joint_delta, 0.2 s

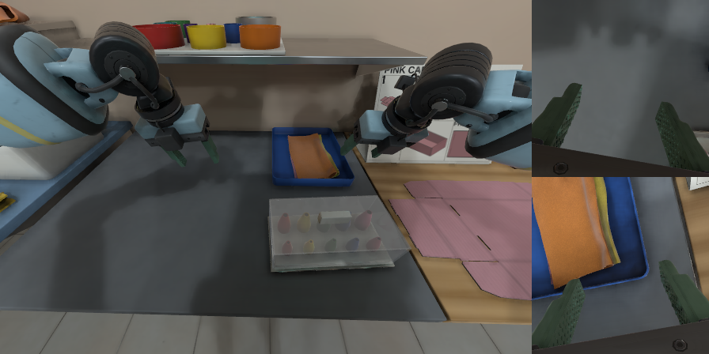R joints 127 49 -80 109 -104 84 60, 581 -221 134, 47 7 -88, 1 -100 -8, 70. L joints 129 42 -79 106 -88 92 -113, 533 167 139, 21 -13 -97, 3 -99 14, 70. Torso joints 349. Base. Head 2 44. Camera 216 2 393, 72 2 -70, 3 -100 0

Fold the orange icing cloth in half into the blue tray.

R508513507504532524483500 L504532500515507528480500 B500500500
